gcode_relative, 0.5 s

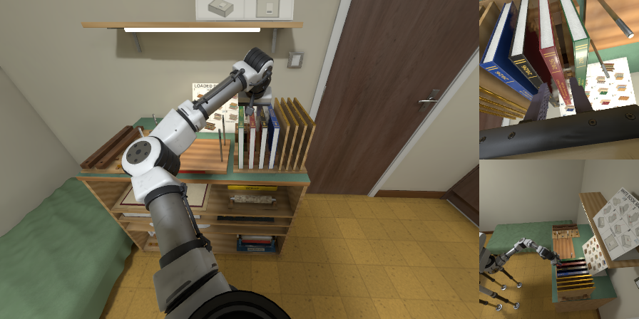R 888 -51 280, 55 -1 -83, 1 100 0, 34. Base. Head 0 39. Camera 256 0 552, 78 0 -63, 0 -100 0

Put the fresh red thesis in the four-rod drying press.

G91 G1 X37.0 Y-0.5 Z-12.0 A0.0 B7.3 C0.0 S34.5
